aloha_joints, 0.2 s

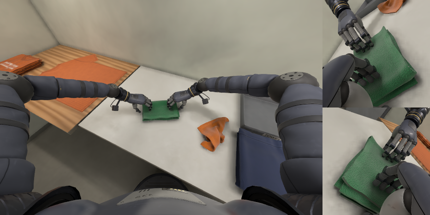R joints 91 30 -126 72 -13 47 79, 551 -89 23, -3 22 -97, -10 97 22, 51, tips 15 14 124, 21 80 125, 4 80 125, -12 81 122, -28 83 109. L joints 95 37 -130 86 -11 31 84, 536 107 22, 3 -22 -98, -11 97 -22, 52, tips 15 -13 124, 21 -80 125, 4 -80 126, -13 -81 122, -28 -83 109. Torso joints 662. Base. Head 0 52. Camera 125 0 567, 62 0 -78, 0 -100 0
[1.652, 0.654, -2.268, 1.496, -0.193, 0.536, 1.467, 0.54, 0.015, -0.013, 0.124, 0.021, -0.080, 0.125, 0.004, -0.080, 0.126, -0.013, -0.081, 0.122, -0.028, -0.083, 0.109, 1.585, 0.529, -2.194, 1.261, -0.230, 0.814, 1.386, 0.54, 0.015, 0.014, 0.124, 0.021, 0.080, 0.125, 0.004, 0.080, 0.125, -0.012, 0.081, 0.122, -0.028, 0.083, 0.109, 0.662, 0.000, 0.000, 0.000, 0.000, 0.901]

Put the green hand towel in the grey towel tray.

[1.661, 0.643, -2.284, 1.499, -0.200, 0.524, 1.477, 0.54, 0.015, -0.012, 0.125, 0.021, -0.080, 0.125, 0.004, -0.081, 0.126, -0.013, -0.081, 0.122, -0.028, -0.084, 0.109, 1.600, 0.514, -2.214, 1.265, -0.241, 0.803, 1.409, 0.54, 0.015, 0.013, 0.124, 0.021, 0.080, 0.125, 0.004, 0.081, 0.125, -0.012, 0.081, 0.122, -0.027, 0.083, 0.109, 0.662, 0.000, 0.000, 0.000, -0.001, 0.901]
